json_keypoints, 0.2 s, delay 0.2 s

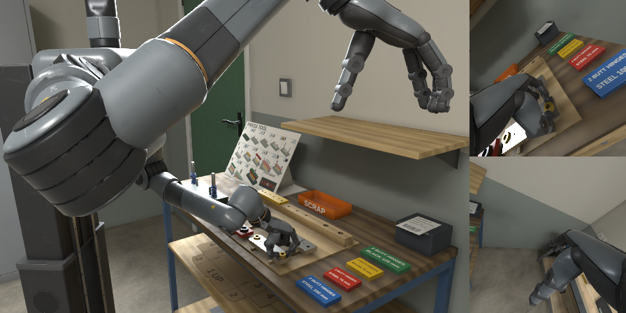R 544 -267 528, 0 0 -100, 100 0 0, 96, tips 17 -13 122, 29 106 123, 6 107 125, -18 107 121. L 430 169 33, 3 2 -100, -81 -59 -4, 8, tips 17 -28 108, 25 -62 110, 6 -44 65, -13 -42 58. Base. Camera 390 -765 590, -9 96 -27, 100 9 -3
{"right": {"points": [544.5, -267.0, 647.7, 486.4, -267.0, 527.7, 602.4, -267.0, 527.7], "thumb": [16.8, -12.7, 121.9], "index": [29.1, 105.9, 123.5], "middle": [5.6, 107.0, 124.6], "ring": [-18.0, 106.8, 121.1]}, "left": {"points": [426.3, 166.4, 153.1, 418.6, 160.5, 32.7, 441.2, 176.9, 33.7], "thumb": [17.0, -28.3, 107.8], "index": [25.3, -61.5, 109.5], "middle": [5.6, -43.8, 65.0], "ring": [-13.4, -42.0, 58.0]}, "base": [0.0, 0.0, 0.000]}

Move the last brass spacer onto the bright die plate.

{"right": {"points": [544.3, -266.9, 647.8, 486.3, -267.0, 527.8, 602.3, -267.0, 527.8]}, "left": {"points": [426.6, 166.0, 167.4, 415.9, 157.9, 46.8, 444.6, 178.7, 48.1], "thumb": [17.0, -22.9, 107.6], "index": [25.3, -69.3, 109.3], "middle": [5.6, -43.8, 67.0], "ring": [-13.4, -41.1, 59.0]}}
